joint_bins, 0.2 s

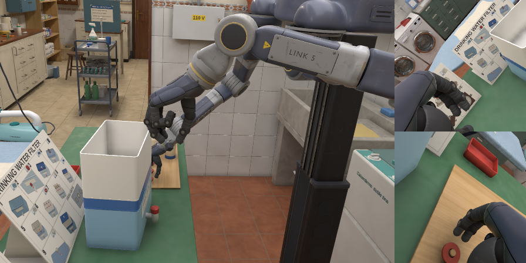R joints 79 42 -122 73 3 -29 62, 447 -302 39, 0 0 -100, 99 -13 0, 42, tips 15 18 124, 24 75 125, 6 75 126, -10 40 66, -21 39 60. L joints 98 93 -77 118 98 -63 1, 390 324 471, 0 -1 -100, -94 35 0, 20, tips 15 -30 124, 24 -65 126, 6 -65 126, -10 -40 66, -21 -39 59. Torso joints 820. Base. Camera 418 972 740, -11 -92 -37, -99 10 6

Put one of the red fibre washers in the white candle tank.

127 124 129 120 124 134 128 87 128 131 128 128 127 127 128 126 128 128 128 127 128 128 127 128 128 128 128 128 128 128 53 128 128 128 128 128 128 128 128 128 128 128 128 128 128 128 128 128 128 128
